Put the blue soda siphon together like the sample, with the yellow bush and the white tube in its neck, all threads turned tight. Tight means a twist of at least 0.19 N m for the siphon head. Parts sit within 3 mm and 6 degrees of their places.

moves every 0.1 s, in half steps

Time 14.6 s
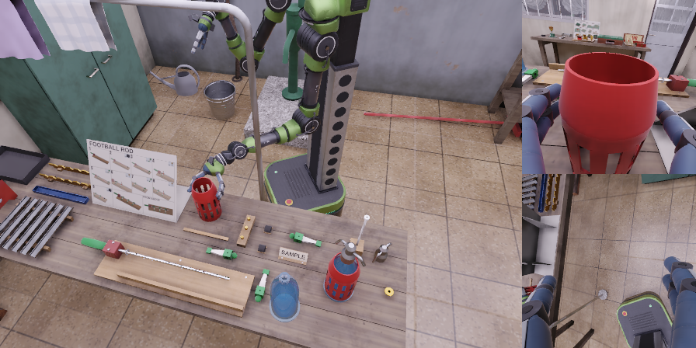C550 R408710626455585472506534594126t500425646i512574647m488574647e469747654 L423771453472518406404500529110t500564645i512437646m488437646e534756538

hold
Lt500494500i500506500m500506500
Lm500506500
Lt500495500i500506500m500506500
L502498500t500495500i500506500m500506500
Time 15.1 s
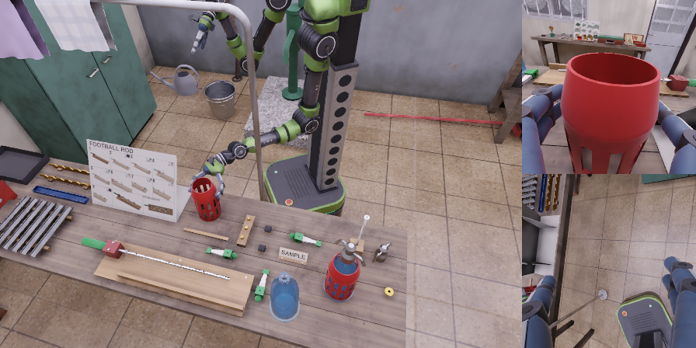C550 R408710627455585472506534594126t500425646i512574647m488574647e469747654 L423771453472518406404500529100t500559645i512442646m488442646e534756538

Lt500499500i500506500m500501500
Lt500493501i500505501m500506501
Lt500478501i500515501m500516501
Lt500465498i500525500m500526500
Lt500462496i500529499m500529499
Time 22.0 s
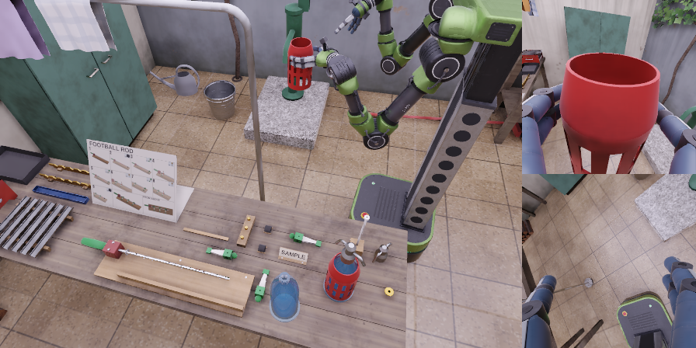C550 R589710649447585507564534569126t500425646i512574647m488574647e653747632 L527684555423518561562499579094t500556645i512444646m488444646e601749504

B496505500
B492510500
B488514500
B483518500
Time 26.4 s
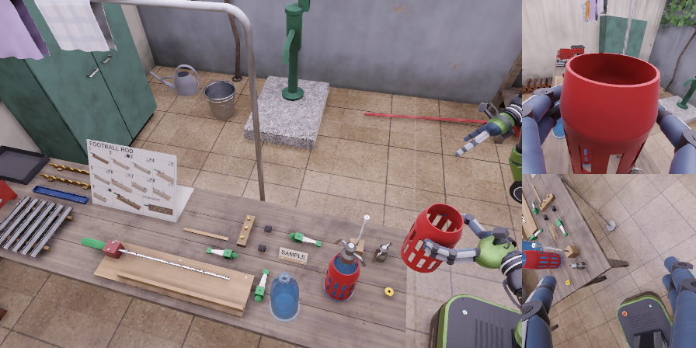C550 R655710443447585507564535568126t500425646i512574647m488574647e719747424 L592684350423518561562500578094t500556645i512444646m488444646e666749296

B500531489
B500538487
B501545485
B501551483
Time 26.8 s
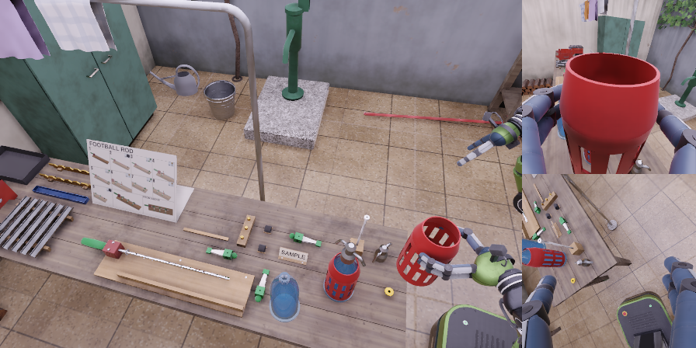C550 R652710431448585509567534566126t500425646i512574647m488574647e716747411 L586684340425518564565500576094t500556645i512444646m488444646e658749285

B501557480
B501561478
B502565477
B502568477
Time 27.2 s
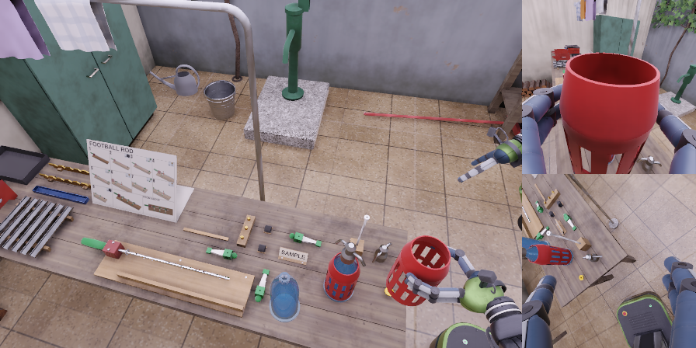C550 R648710413448585512571534562126t500425646i512574647m488574647e710747389 L576684327430518569570500572094t500556645i512444646m488444646e644749267

B501570476
B501570476
B502569476
B502568476
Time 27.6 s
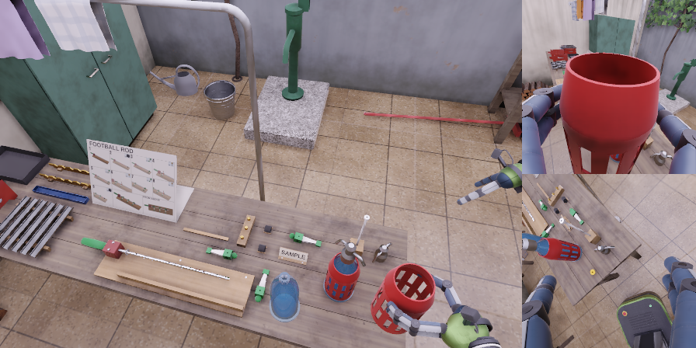C550 R640710392449585516575534557126t500425646i512574647m488574647e701747364 L562684311435518574575499566094t500556645i512444646m488444646e626749247

B501566477
B501562478
B501558480
B501553482
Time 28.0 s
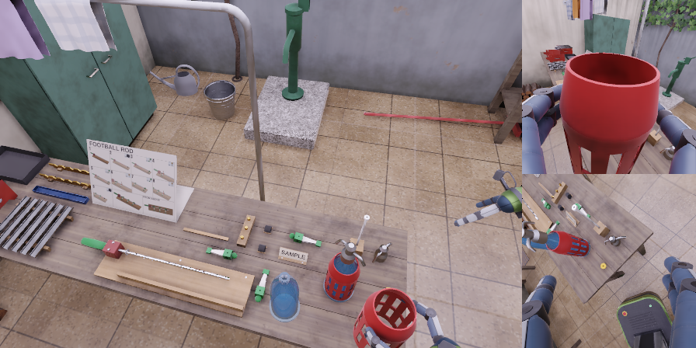C550 R632710374451585520579534551126t500425646i512574647m488574647e691747342 L549684299440518578579499561094t500556645i512444646m488444646e609749230

B501547484
B501540486
B500532488
B500524491
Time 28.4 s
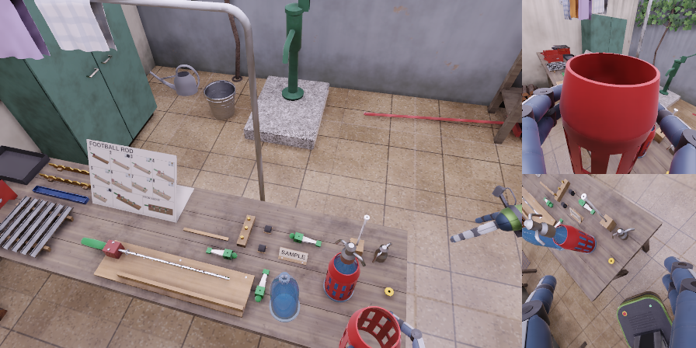C550 R626710363452585522581534548126t500425646i512574647m488574647e684747328 L540685291443518580582499558094t500556645i512444646m488444646e597749220

B500516495
B500508498
hold
hold
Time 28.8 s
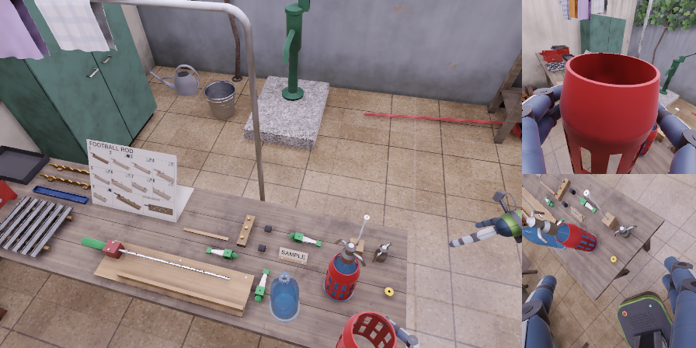C550 R625710360452585522581534547126t500425646i512574647m488574647e682747325 L538684289444518581582499557094t500556645i512444646m488444646e594749218

hold
hold
hold
hold
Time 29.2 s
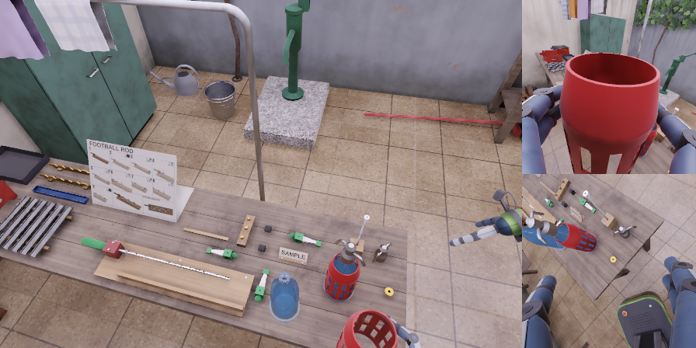C550 R625710361452585522581534547126t500425646i512574647m488574647e682747325 L538684290444518581582500557094t500556645i512444646m488444646e594749218

B501503498
B502509493
B504518486
B506526479
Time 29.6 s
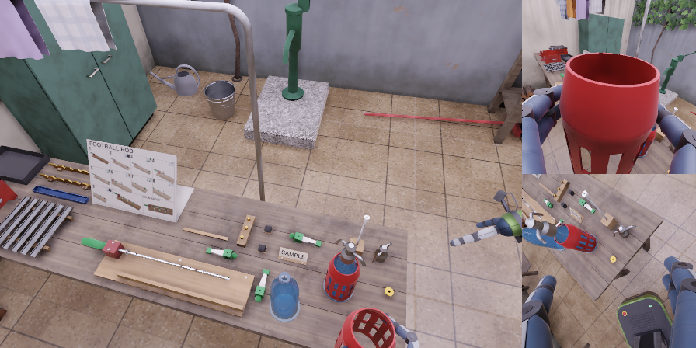C550 R626710360452585523582535545126t500425646i512574647m488574647e681747322 L538684291446518582583500555094t500556645i512444646m488444646e591749217

B508534473
B510542467
B512549462
B514554457
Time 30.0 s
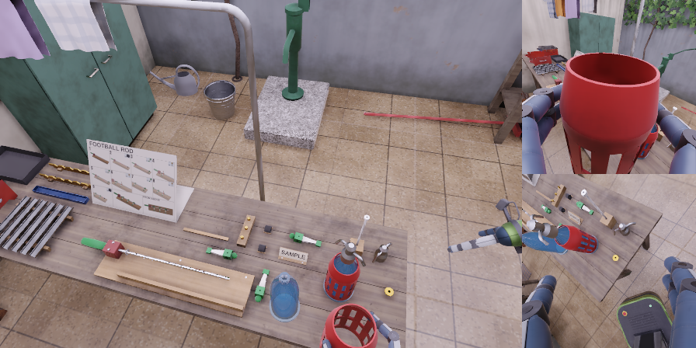C550 R623710354454585527586534537126t500425646i512574647m488574647e675747311 L528684293454518587588500547094t500556645i512444646m488444646e575749215

B515558453
B517562450
B518565447
B518568446
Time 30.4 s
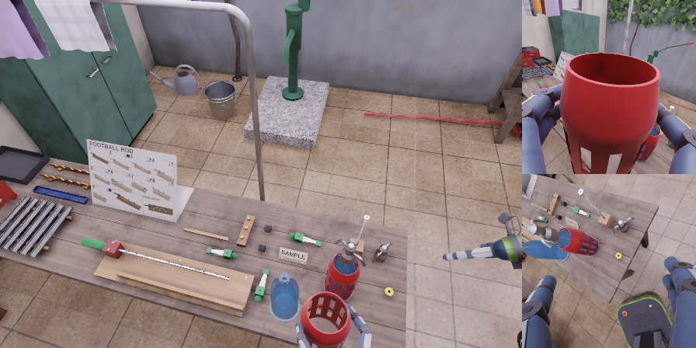C550 R619710346459585534591534524126t500425646i512574647m488574647e664747296 L516684300467518593594500533094t500556645i512444646m488444646e551749216

B518569445
B518568446
B518566446
B517564448
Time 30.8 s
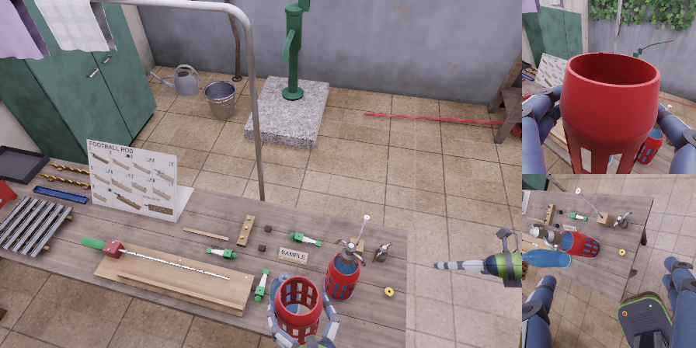C550 R613710338465585540593534511126t500425646i512574647m488574647e649747281 L504684308481518597598499520094t500556645i512444646m488444646e524749221

B516561451
B515557455
B513552459
B511545464
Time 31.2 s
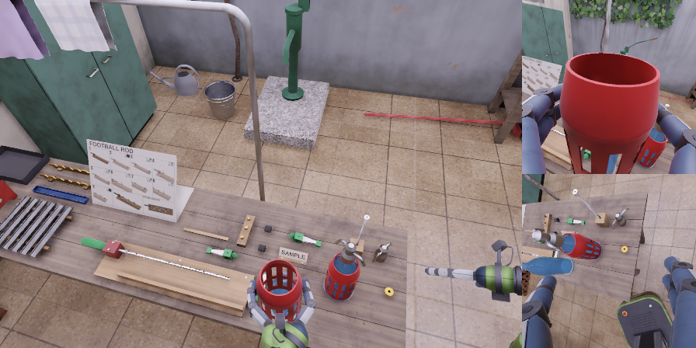C550 R605710332471585545594534496126t500425646i512574647m488574647e634747271 L494684319496518598600499504094t500556645i512444646m488444646e503749228

B509538469
B508531475
B506523482
B503515489
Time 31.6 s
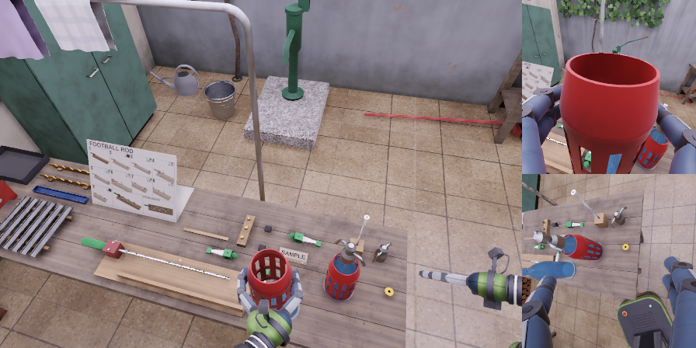C550 R601710329475585547593534489126t500425646i512574647m488574647e626747266 L489684324504518598600499496094t500556645i512444646m488444646e491749233

B501506495
hold
hold
hold
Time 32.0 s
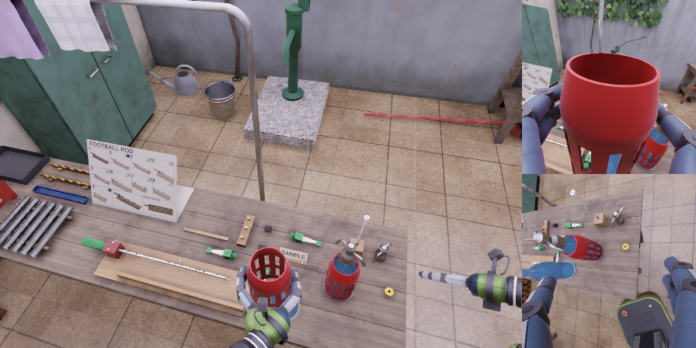C550 R602710328475585547593534488126t500425646i512574647m488574647e625747265 L490684325505518598600500495094t500556645i512444646m488444646e490749234

hold
hold
hold
hold
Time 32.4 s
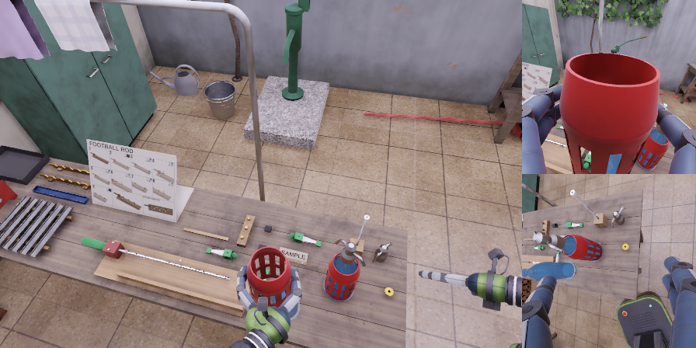C550 R601710328475585547593534488126t500425646i512574647m488574647e625747265 L489684325505518598600499495094t500556645i512444646m488444646e490749234

hold
R497530512498506500500t500503500i500497500m500497500 L502520524500488500500
R493562529496514500500t500512500i500489500m500489500 L500542548502476502500
R486596543494522501500i500488500m500488500 L503562560502464502500
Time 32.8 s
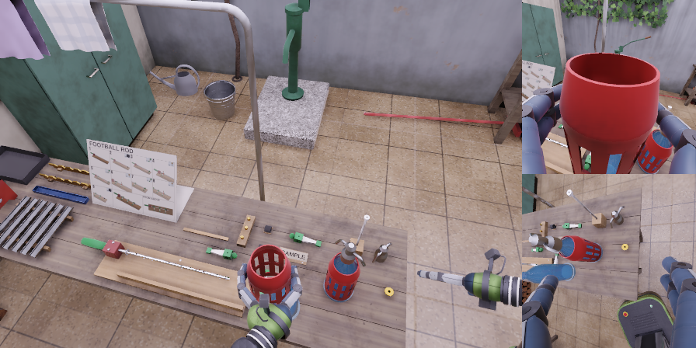C550 R601714330476585547593534484122t500430646i512569647m488569647e623749262 L489687329499518598600500501094t500556645i512444646m488444646e493750233

R484610550494526501500t500511499i500489499m500489499 L508566549502458502500
R484620548494528499500t500511499i500490499m500490499 L514564523500456500500
R484624546496528498500t500511500i500489500m500489500 L518558496500458500500
R484626542496530500500t500512500i500488500m500488500 L518546474500462500500
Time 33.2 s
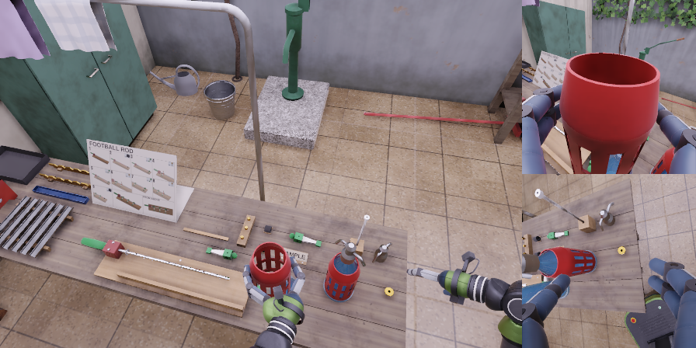C550 R598734339484587546589533469092t500445645i512554646m488554646e618754249 L490698335475518595597500525094t500556645i512444646m488444646e502754223

R483626538496530502500t500513500i500487500m500487500 L515534467500470500500
R485628535494530505500t500501500i500499500m500499500 L510518473502480500500
R485630533493528507500t500510500i500492500m500492500
R485630529491528507500t500504500i500496500m500496500
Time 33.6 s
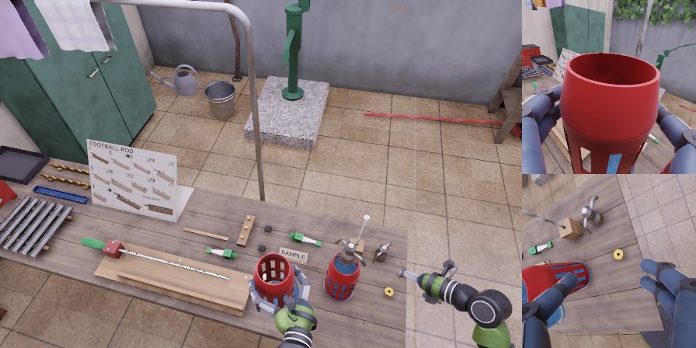C550 R596756346490589545582533453074t500454646i512545647m488545647e616756238 L492703331462517591592500539094t500556645i512444646m488444646e506756214

R484626527489528507500t500505500i500495500m500495500 L500500498500500500500
R486614521489526507500t500510499i500492500m500492500
R489598517489524507500t500522496i500484498m500484498
R491580511492518505500t500499500i500500499m500500499
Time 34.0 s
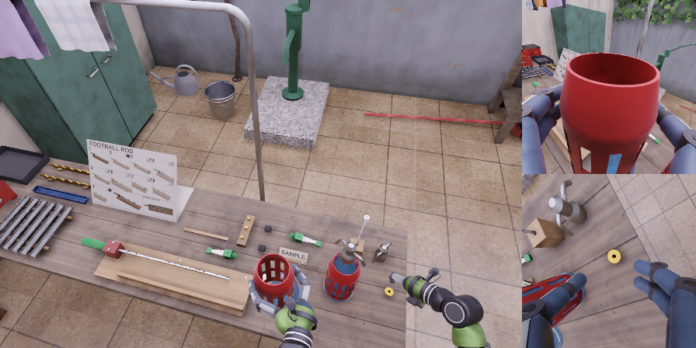C550 R594777350492592539572532438049t500468644i512534646m488534646e616756235 L492703331462517591592500539094t500556645i512444646m488444646e506756214

R493562509494514505500t500491501i500505500m500505500
R496538504496508502500i500508501m500508501
hold
hold
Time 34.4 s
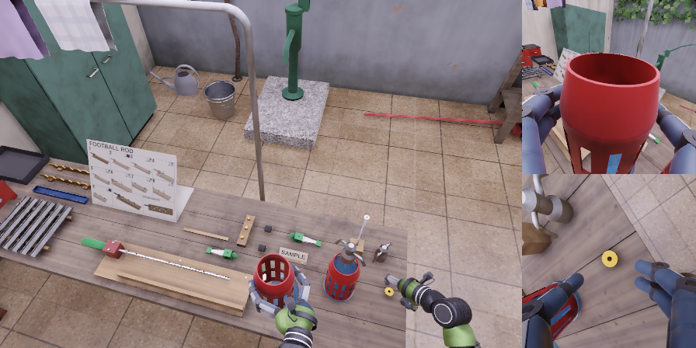C550 R593785352493593537567531433062t500460645i512539646m488539646e616756235 L492703331462517591592500539094t500556645i512444646m488444646e506756214

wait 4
R500498500
hold
hold
R500498498
hold
hold
L510500521
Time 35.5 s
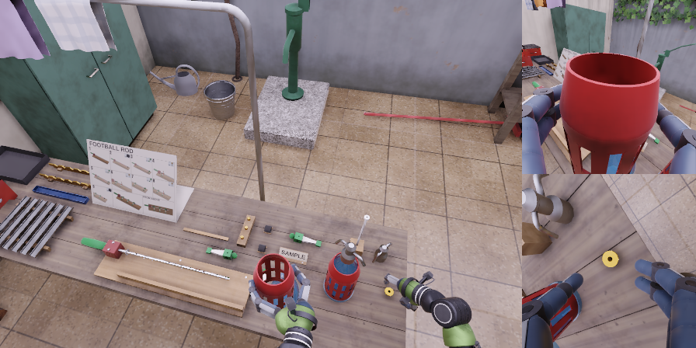C550 R593785352493593537567532433063t500460645i512539647m488539647e616756235 L492703331462517591592500539094t500556645i512444646m488444646e506756214

L520500546
L530506568
L530514572
L528532564
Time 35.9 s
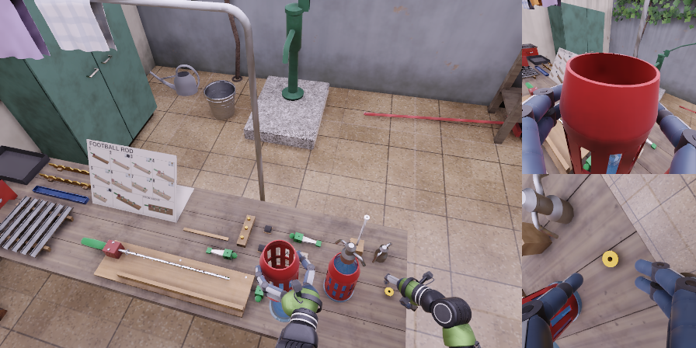C550 R593785352493593537567531433063t500460645i512539647m488539647e616756235 L497705342462517591592500539094t500556645i512444646m488444646e507755221

L523550550
L515566531
L509576515
L502580504
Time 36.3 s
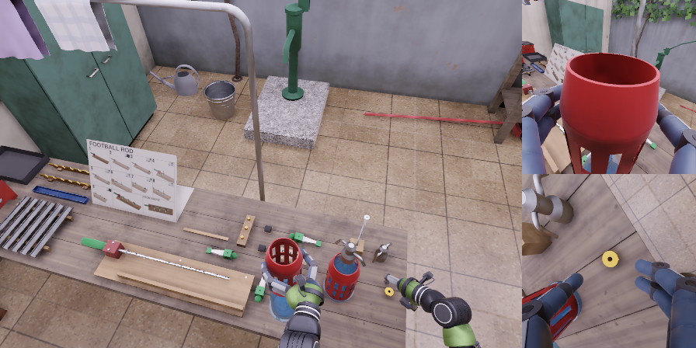C550 R593785352493593537567532433063t500460645i512539647m488539647e616756235 L499716348462517591592500539094t500556645i512444646m488444646e508755220

L500584498
L500584498
L500584498
L500584498
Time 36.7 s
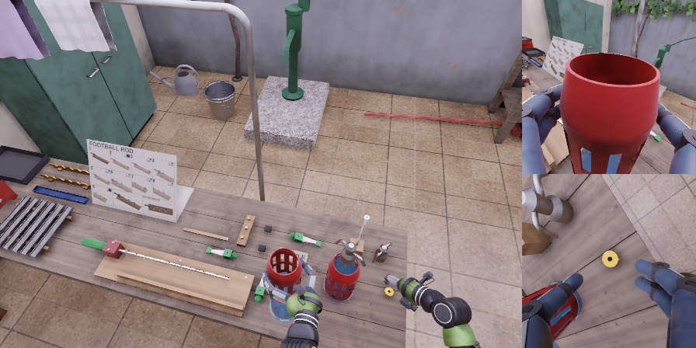C550 R593785352493593537567532433063t500460645i512539647m488539647e616756235 L499731348462517591592500539094t500556645i512444646m488444646e508756212

L500584496
L500584496
L500584496
L500584498
